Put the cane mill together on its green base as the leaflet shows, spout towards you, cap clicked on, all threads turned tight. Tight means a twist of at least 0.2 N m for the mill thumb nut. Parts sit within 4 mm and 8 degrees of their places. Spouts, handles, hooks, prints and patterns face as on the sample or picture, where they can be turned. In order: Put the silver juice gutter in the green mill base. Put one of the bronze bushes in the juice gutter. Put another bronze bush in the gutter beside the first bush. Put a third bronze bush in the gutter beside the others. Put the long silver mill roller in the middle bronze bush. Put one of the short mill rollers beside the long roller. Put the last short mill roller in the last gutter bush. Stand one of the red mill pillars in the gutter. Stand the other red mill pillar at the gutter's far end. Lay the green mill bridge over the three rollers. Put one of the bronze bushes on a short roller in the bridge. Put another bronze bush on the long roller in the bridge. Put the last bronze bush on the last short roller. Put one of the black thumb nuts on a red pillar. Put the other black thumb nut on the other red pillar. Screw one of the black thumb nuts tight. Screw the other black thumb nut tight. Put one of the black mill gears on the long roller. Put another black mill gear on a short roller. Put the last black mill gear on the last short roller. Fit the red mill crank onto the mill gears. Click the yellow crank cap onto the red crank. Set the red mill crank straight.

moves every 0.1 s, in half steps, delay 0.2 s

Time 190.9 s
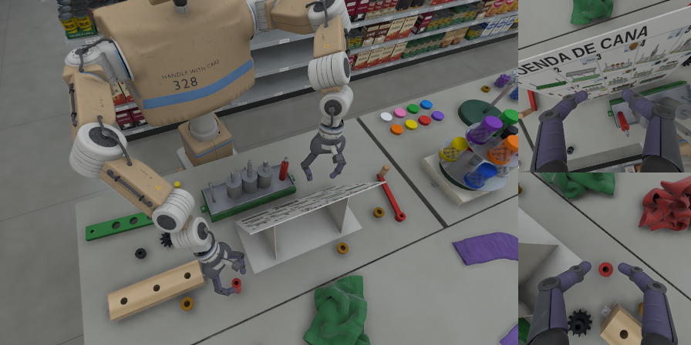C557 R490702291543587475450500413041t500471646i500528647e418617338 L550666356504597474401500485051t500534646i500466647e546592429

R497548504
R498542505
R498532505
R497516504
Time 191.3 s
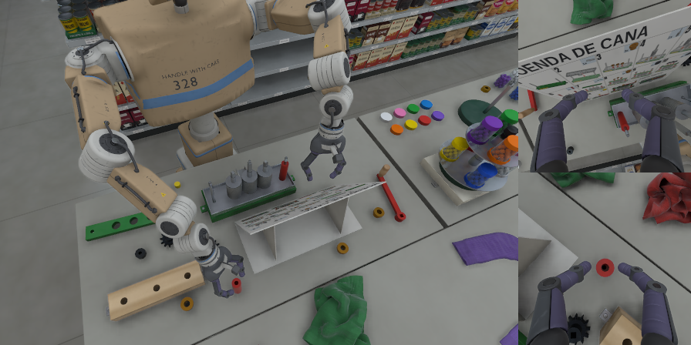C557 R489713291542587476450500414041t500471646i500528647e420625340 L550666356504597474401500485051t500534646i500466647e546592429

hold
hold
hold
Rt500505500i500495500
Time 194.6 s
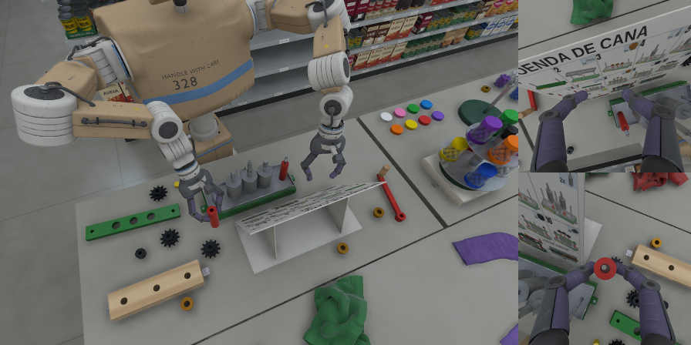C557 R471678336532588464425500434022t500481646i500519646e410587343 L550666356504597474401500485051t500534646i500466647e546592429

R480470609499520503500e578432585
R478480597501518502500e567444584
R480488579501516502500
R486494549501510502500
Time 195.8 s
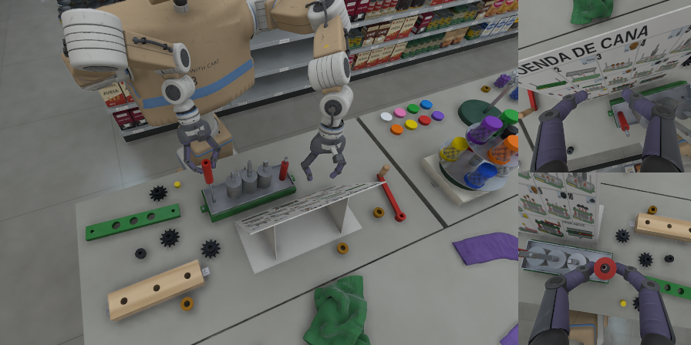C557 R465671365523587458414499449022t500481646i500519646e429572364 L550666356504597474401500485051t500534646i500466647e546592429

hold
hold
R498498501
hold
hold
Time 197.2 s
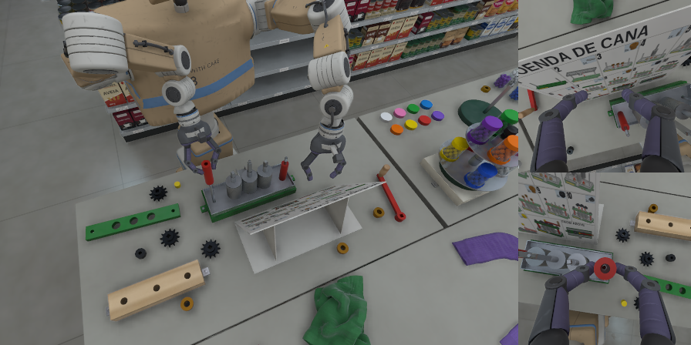C557 R465673364524588459413500450022t500481646i500519646e429573363 L550666356504597474401500485051t500534646i500466647e546592429

R497506504
R499508503
R499508503
R498506501
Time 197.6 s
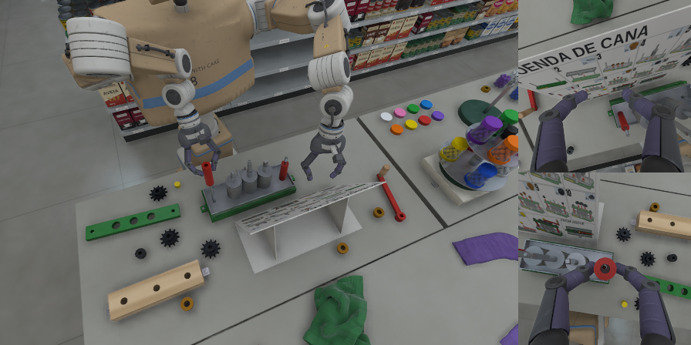C557 R465675364524588459414500450022t500481646i500519646e430575362 L550666356504597474401500485051t500534646i500466647e546592429

hold
hold
R497496504
hold
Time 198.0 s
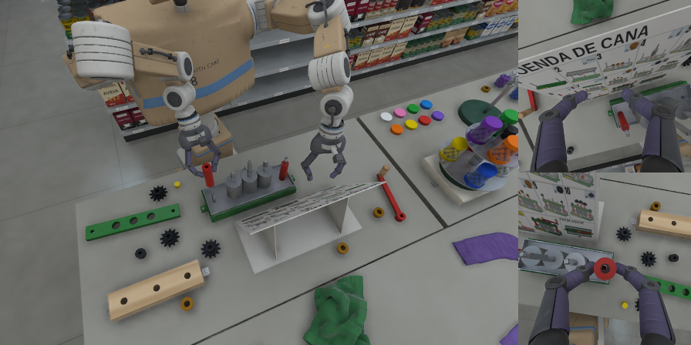C557 R465675364524588459414500450022t500481646i500519646e431576362 L550666356504597474401500485051t500534646i500466647e546592429

hold
hold
hold
R499516503
R499538503502500499500
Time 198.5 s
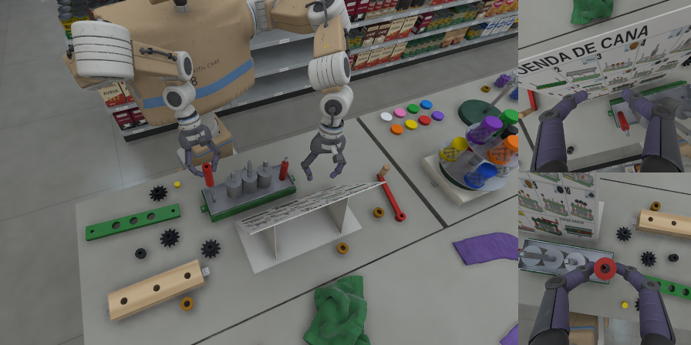C557 R465675364524588459414500450022t500481646i500519646e431575362 L550666356504597474401500485051t500534646i500466647e546592429

R496552502
R496554502
R497556504
R497556504
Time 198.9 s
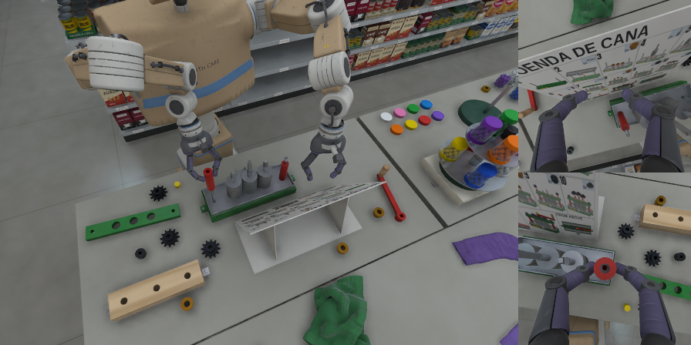C557 R465685364524588459413500450022t500481646i500519646e436584361 L550666356504597474401500485051t500534646i500466647e546592429

R496554502
R498554501
R499554503
R497552504e517548498
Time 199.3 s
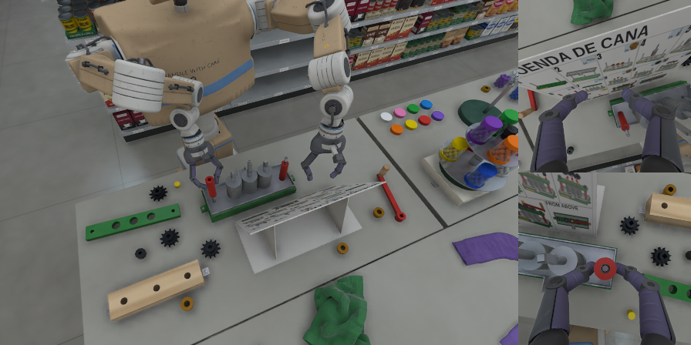C557 R465697364524588459413500450022t500481646i500519646e442595360 L550666356504597474401500485051t500534646i500466647e546592429

R497544504
R496532502
R498516501
hold
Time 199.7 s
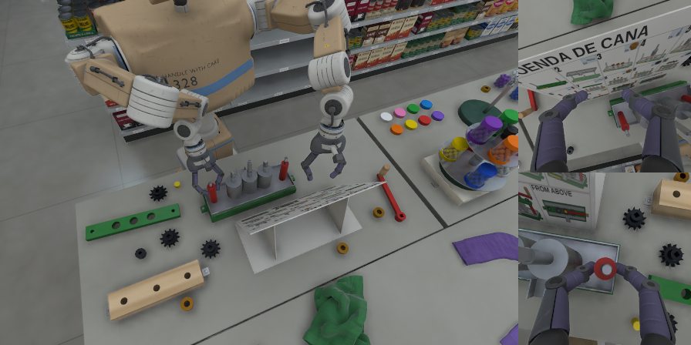C557 R465707364524588459413500450022t500481646i500519646e446604360 L550666356504597474401500485051t500534646i500466647e546592429

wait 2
Rt500505498i500494498
Rt500501500i500499500
Rt500498500i500502500
Rt500496500i500504500
Rt500493500i500506500
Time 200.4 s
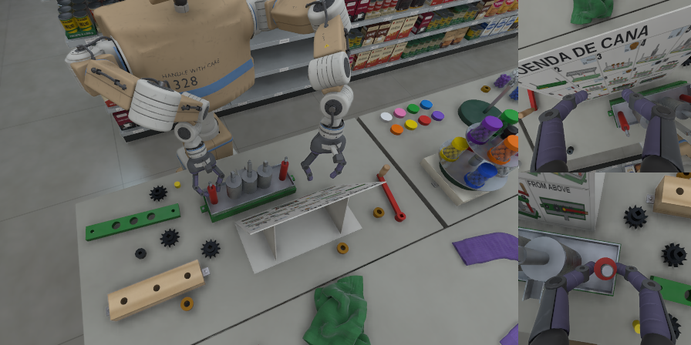C557 R465707364524588459413500450025t500480646i500521647e446604360 L550666356504597474401500485051t500534646i500466647e546592429

hold
hold
R497498504t500499500i500501500
hold
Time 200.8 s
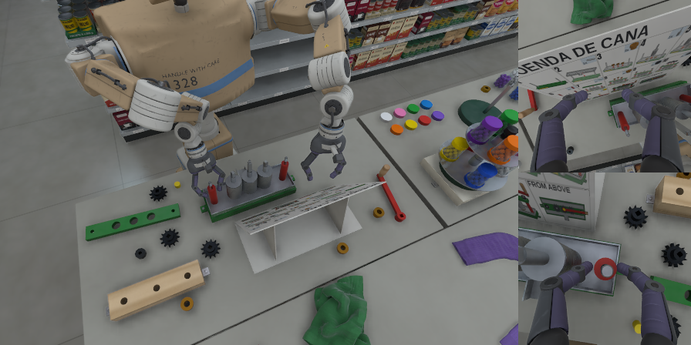C557 R465707364524588459413500450037t500473646i500526647e446604360 L550666356504597474401500485051t500534646i500466647e546592429

hold
hold
R498466501t500489500i500512500
R497434499500502500500t500487500i500514500
R500426487503514501500t500489500
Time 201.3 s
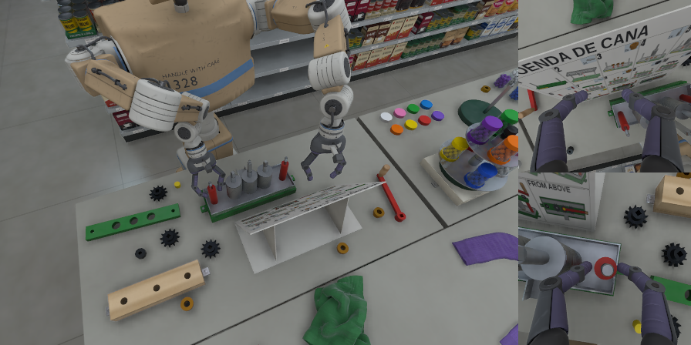C557 R465706364524588459413500450042t500470646i500528647e445603360 L550666356504597474401500485051t500534646i500466647e546592429

R503444471506526503500
R504472452508534502500
R501496440509538504500
R493514433508540502500
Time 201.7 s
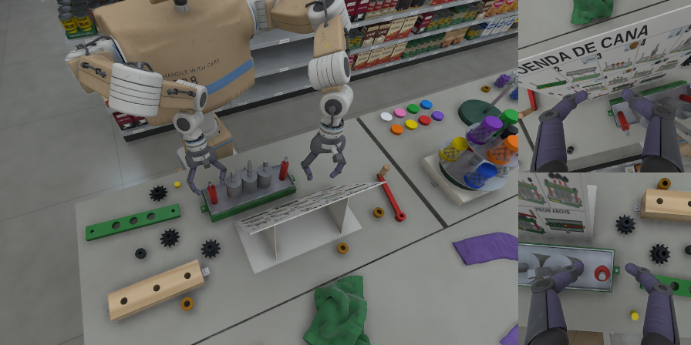C557 R466694359517590459407501463064t500460646i500540647e438592356 L550666356504597474401500485051t500534646i500466647e546592429

R486520437508540502500
R479524445507540501500
R471526455507540501500
R462528464507540501500
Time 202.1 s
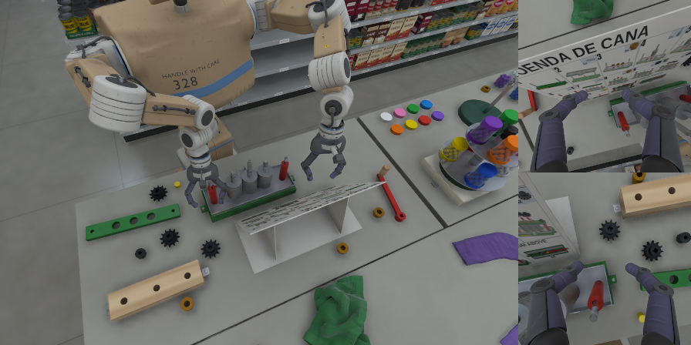C557 R463699346503593462400500491064t500460646i500540647e431596349 L550666356504597474401500485051t500534646i500466647e546592429

R454530470506540499500
R446530480506540499500e471522477
R439530488506540499500e470524478
R433528498505540497500e457536471
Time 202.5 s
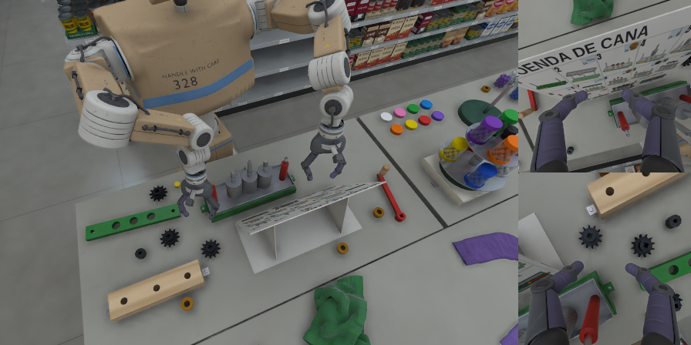C557 R454705339493594468402500519064t500460646i500540647e426601344 L550666356504597474401500485051t500534646i500466647e546592429

R427528504505540497500e446542468
R419526510505540497500
R415524515505540497500
R410522519505540497500
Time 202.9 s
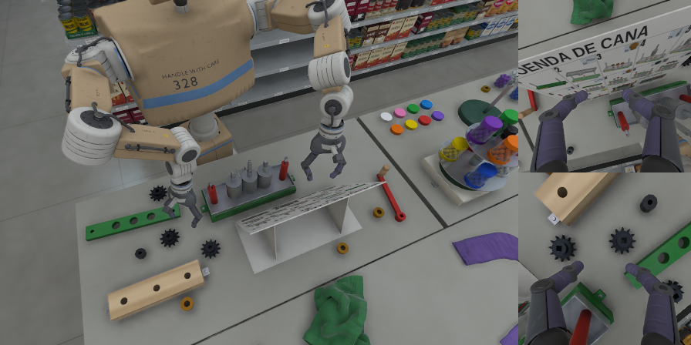C557 R438712339486596475413500549064t500460646i500540647e415608338 L550666356504597474401500485051t500534646i500466647e546592429

R407520521505540497500
R407518521504540498500
R407516521504540498500
R408514519504542495500e400528493
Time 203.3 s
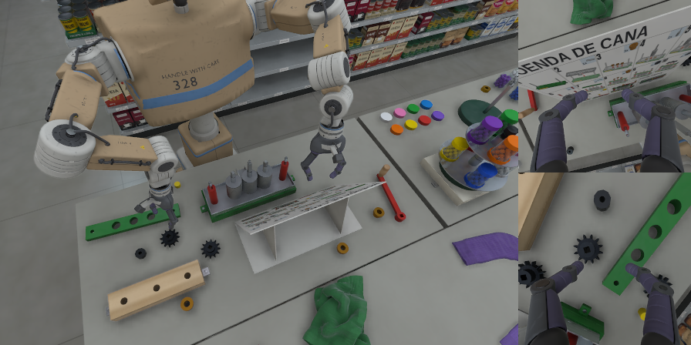C557 R419717343483597483430500572064t500460646i500540647e401612334 L550666356504597474401500485051t500534646i500466647e546592429

R411512517504540495500e391528500
R420512512504540495500e395524507
R429512507503540496500e401524515
R451508502502534495500e425518521
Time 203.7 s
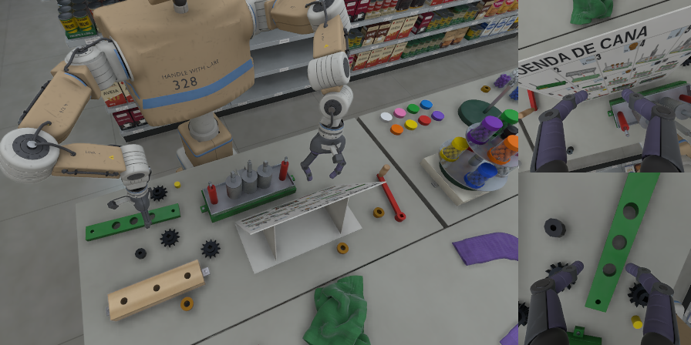C557 R403720346482598490451500587064t500460646i500540647e379617334 L549666356504597474401500485051t500534646i500466647e546592429

R469506501500528496500e449510514
R487502500501516497500
hold
hold
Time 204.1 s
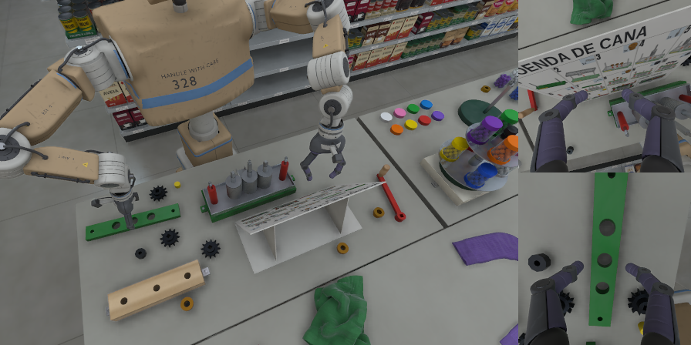C557 R395722345484599495469500595064t500460646i500540647e367620337 L549666356504597474401500485051t500534646i500466647e546592429

hold
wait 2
R502496504
hold
hold
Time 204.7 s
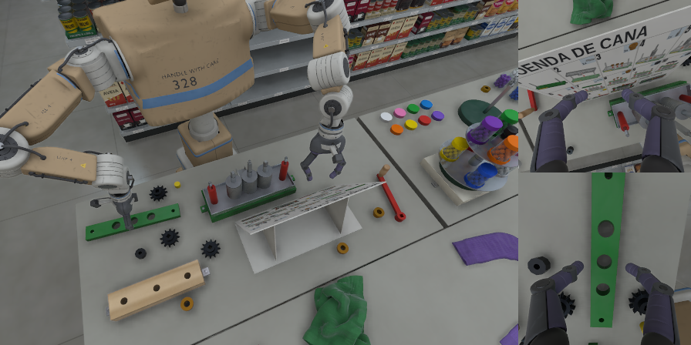C557 R395722345484599495469500595064t500460646i500540647e367620337 L549666356504597474401500485051t500534646i500466647e546592429

R502496504
hold
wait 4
R499520503500502500500e503522501
R499540503e505538502
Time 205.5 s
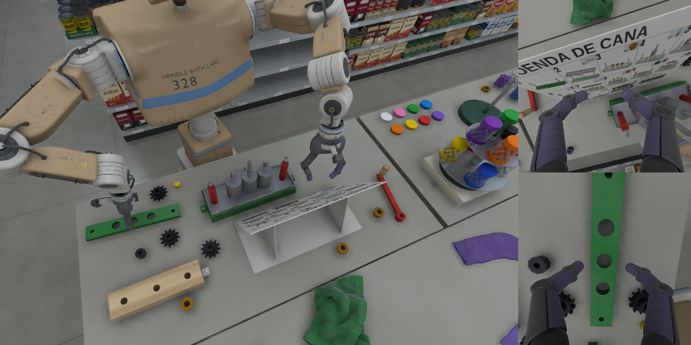C557 R395721345484599495469500595064t500460646i500540647e367620337 L549666356504597474401500485051t500534646i500466647e546592429

R499546503e507538501
R501536502e505530502
R499522503e501520502
Re501508502
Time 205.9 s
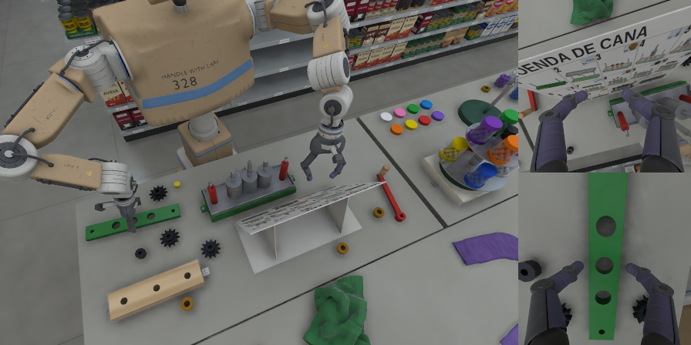C557 R395731345483598495470499595064t500460646i500540647e368626337 L549666356504597474401500485051t500534646i500466647e546592429

hold
R501496502
Rt500506500i500494500
Rt500512500i500488500
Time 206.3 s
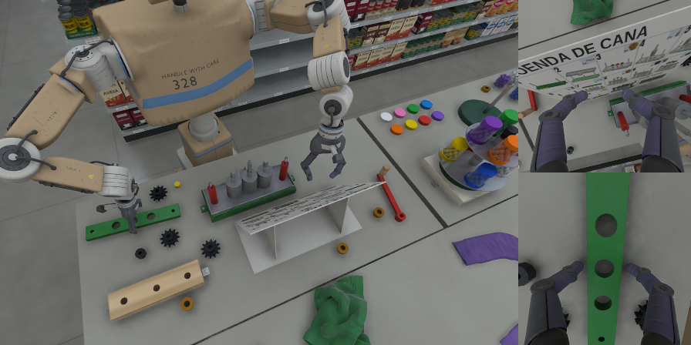C557 R395731345483598495470500595064t500460646i500540647e368627338 L549666356504597474401500485051t500534646i500466647e546592429

Rt500512500i500488500
Rt500504499i500494499
Rt500513496i500480494
Rt500526490i500462484
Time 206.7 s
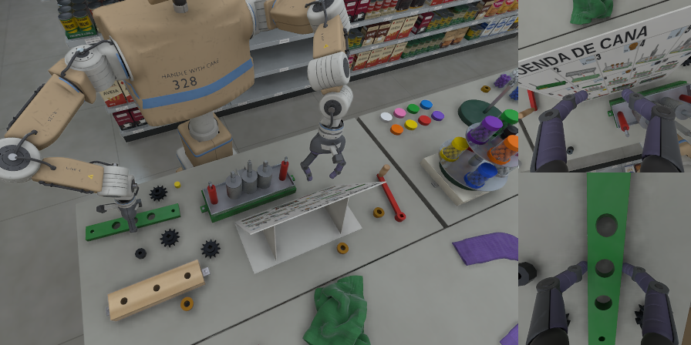C557 R395731345484599495470500595045t500469646i500531646e368627338 L549666356504597474401500485051t500534646i500466647e546592429

Rt500534486i500453477
hold
Rt500535485i500452476
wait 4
R502494504
hold
hold
R504474503498492501500
R510458501498482501500
R521450500498470501500
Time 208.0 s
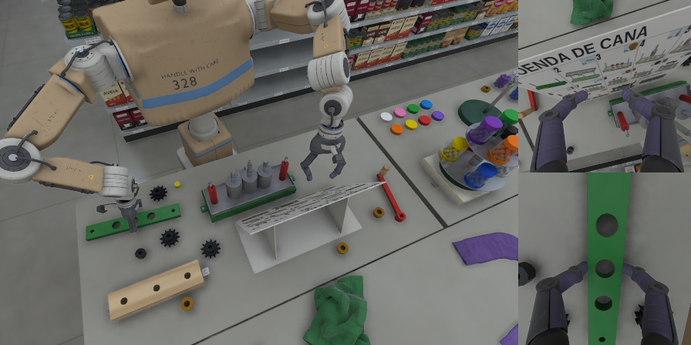C557 R395731345483599495470500595044t500470645i500531646e368627337 L549666356504597474401500485051t500534646i500466647e546592429

R530450500500464500500
R538454500500460500500
R545460498500458500500
R546462500501460502500
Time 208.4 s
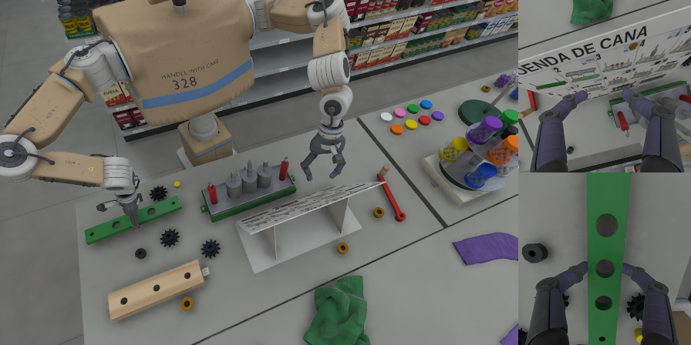C557 R401722345485598491447500585044t500470645i500531646e371622336 L550666356504597474401500485051t500534646i500466647e546592429

R548460501498460501500
R551460502500460500500e544472489
R551460502500460500500e551464493
R552458503500458500500e545460496
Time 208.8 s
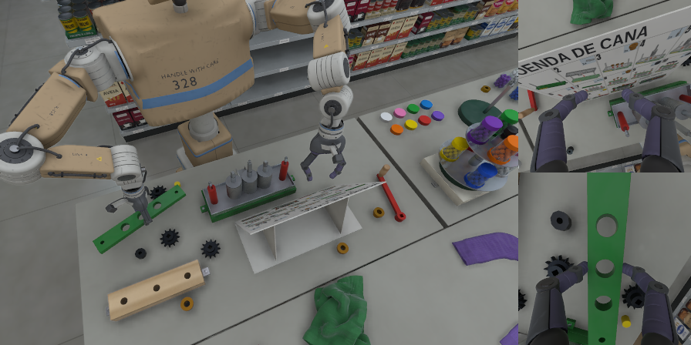C557 R411715344488598487425500566044t500470645i500531646e379618334 L550666356504597474401500485051t500534646i500466647e546592429

R550458504500460500500e540466499
R549458507502458499500e535468501
R548458508502460499500e531468503
R549456510502460499500e535458506
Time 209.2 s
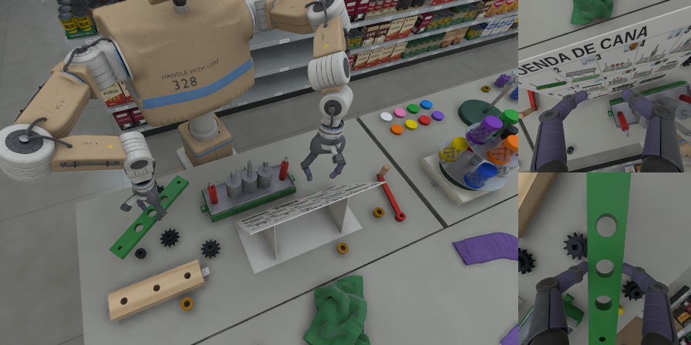C557 R420709344492598485411500545044t500470645i500531646e388611334 L550666356504597474401500485051t500534646i500466647e546592429

R550456512500460500500e535454506
R550454512500460500500e532458508
R546456514502460499500e526470511
R547454515502458499500e521472509
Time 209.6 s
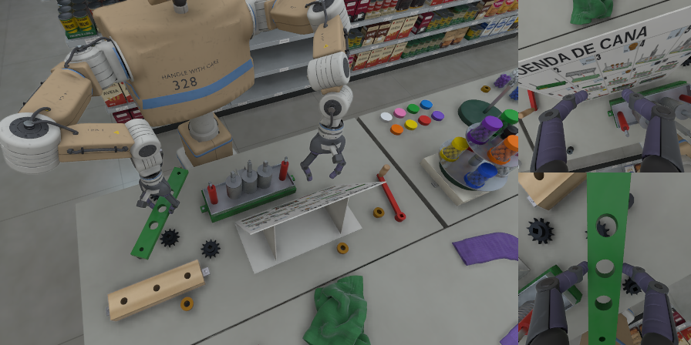C557 R431700346497599484401500514044t500470645i500531646e395603335 L550666356504597474401500485051t500534646i500466647e546592429

R546454518502458499500e522468511
R546454518502460499500
R546456518502460499500
R545456521501460502500
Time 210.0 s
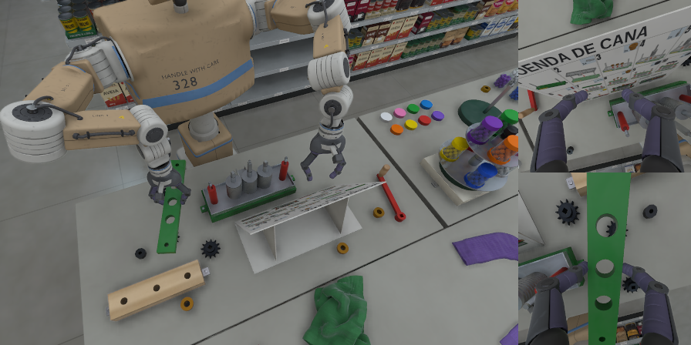C557 R439694348502599485401500488044t500470645i500531646e399597337 L549666356504597474401500485051t500534646i500466647e546592429

R546456522501460502500
R546458522500458500500
R545458523500458500500
R543460524500460500500
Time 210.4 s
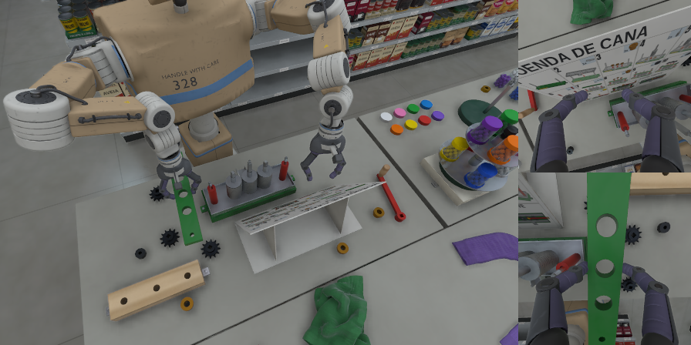C557 R449686352505599487408500461044t500470645i500531646e405592340 L550666356504597474401500485051t500534646i500466647e546592429

R544460526500460500500
R545462528500460500500
R545464528502460499500
R547466527500460500500e529480520
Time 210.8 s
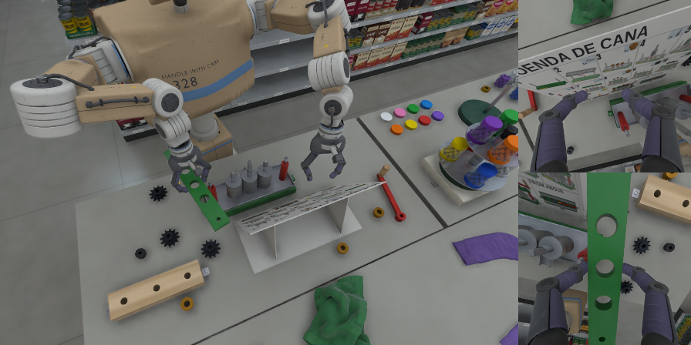C557 R458679357508599489423499436044t500470645i500531646e410588343 L550666356504597474401500485051t500534646i500466647e546592429

R547468527500460500500e532482521
R546470530500460500500e532484521
R547470531500460500500e531488519
R548474529499460498500e532490521
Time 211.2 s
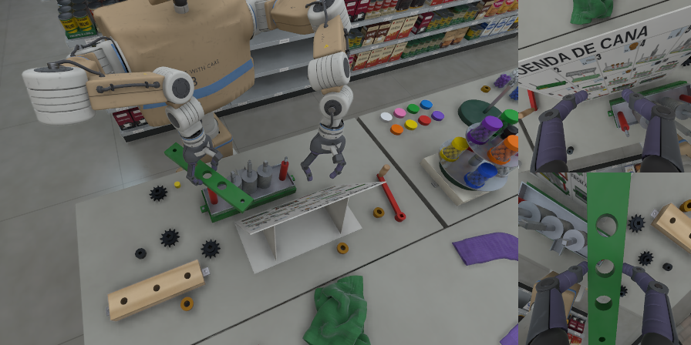C557 R468674362511599492445499416044t500470645i500531646e416584347 L550666356504597474401500485051t500534646i500466647e546592429

R548476529499458498500e532492521
R548478529499458498500e532492521
R548482529501458497500e532496521
R548486529501460497500e532498521
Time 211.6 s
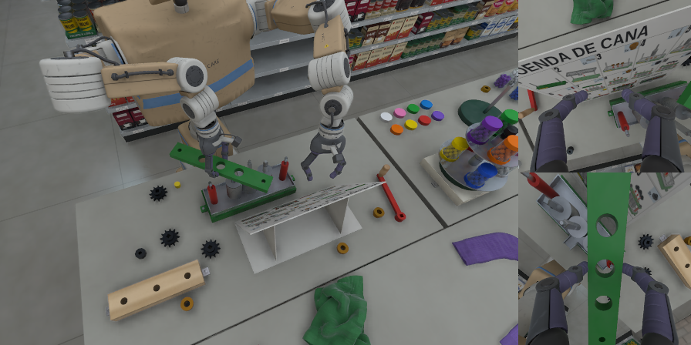C557 R479669368513599496475499403044t500470645i500531646e423582351 L550666356504597474401500485051t500534646i500466647e546592429

R544490526500460496500e532502521
R543492524500460496500e531504519
R542498523500460496500e531506519
R538504520501460497500e530508518
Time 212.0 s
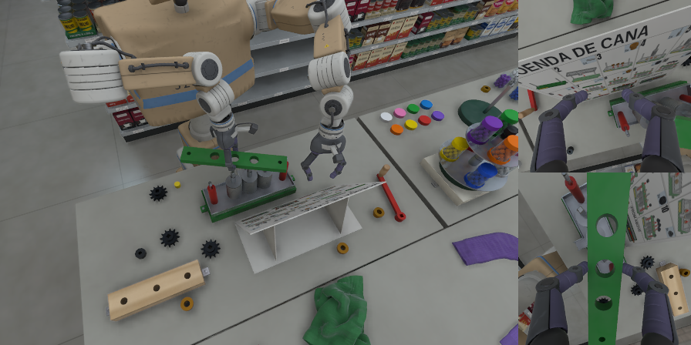C557 R488668373515599500500500400044t500470645i500531646e429582356 L550666356504597474401500485051t500534646i500466647e546592429

R532508517501460497500e527510515
R523510513499464498500
R514510508499470498500
R503506505
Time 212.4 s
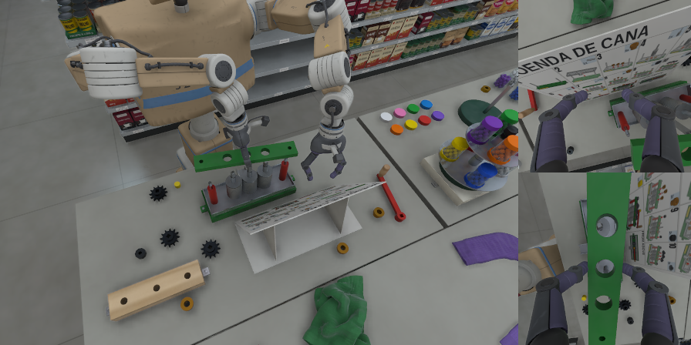C557 R496671377516599505528500404044t500470645i500531646e435583359 L550666356504597474401500485051t500534646i500466647e546592429

R499498503501494497500
hold
R496492500
hold
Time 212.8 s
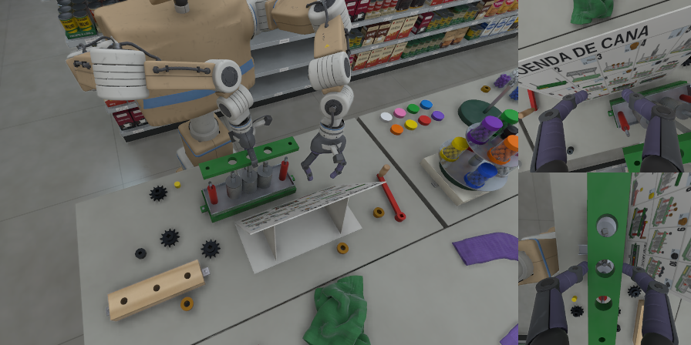C557 R497673377516598506539500408044t500470645i500531646e435584359 L550666356504597474401500485051t500534646i500466647e546592429

hold
hold
hold
hold
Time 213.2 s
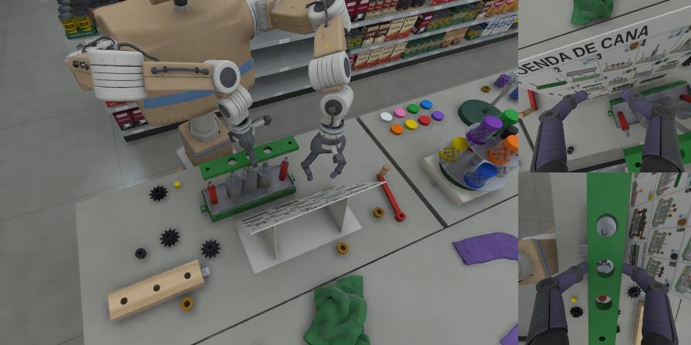C557 R497673377517598507538500408044t500470645i500531646e435584359 L550666356504597474401500485051t500534646i500466647e546592429

hold
R494494501
R494496501
hold
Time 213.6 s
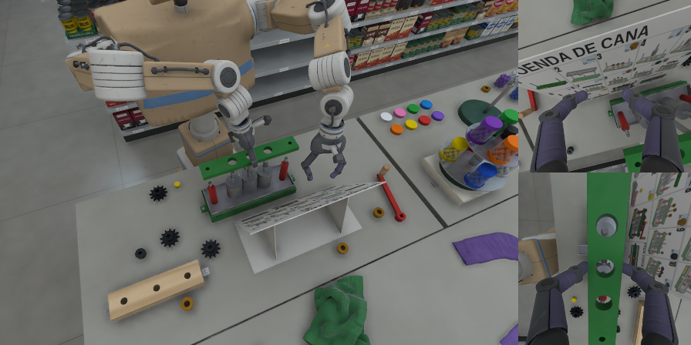C557 R497673377517598507538500408044t500470645i500531646e435584359 L550666356504597474401500485051t500534646i500466647e546592429

hold
hold
hold
hold
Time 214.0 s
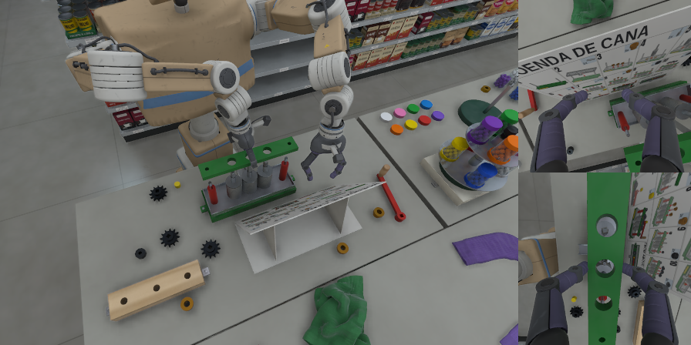C557 R497673377517598507538500408044t500470645i500531646e435585358 L550666356504597474401500485051t500534646i500466647e546592429

hold
R496512502
R496532502
R496546502
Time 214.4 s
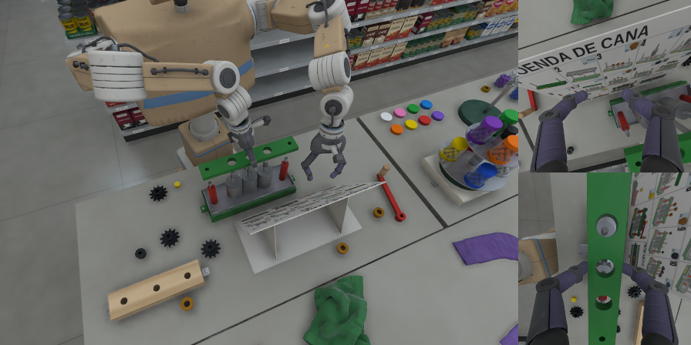C557 R497673377517598506538500408044t500470645i500531646e435585358 L550666356504597474401500485051t500534646i500466647e546592429

R496546502
R496536502
R495526503
R496510502
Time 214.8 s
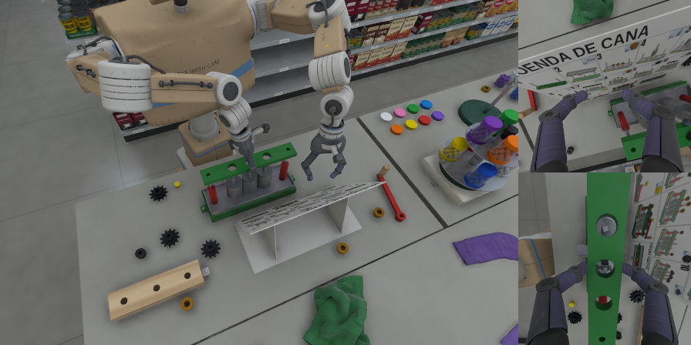C557 R497683377516598507538500408044t500470645i500531646e438591357 L550666356504597474401500485051t500534646i500466647e546592429

R496500502
hold
hold
hold
